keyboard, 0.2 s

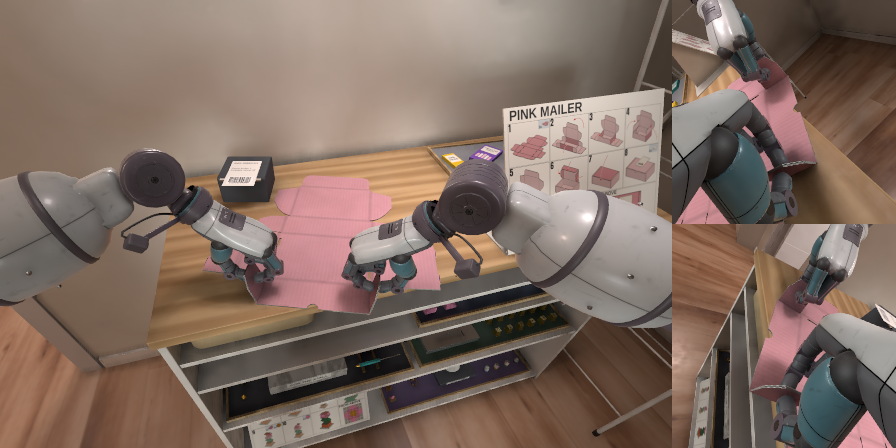R 71 482 377, 1 100 5, -97 0 25, 0, tips 24 44 134, 28 67 136, 9 55 79. L -153 483 400, 0 100 6, -100 0 -2, 0, tips 24 -43 134, 28 -67 135, 8 -56 79. Base. Head 0 41. Camera 512, 0 65 76, 100 0 0

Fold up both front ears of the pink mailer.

R> thumb 0 -1 0 index 0 1 0 L> thumb 0 1 0 index 0 -1 0
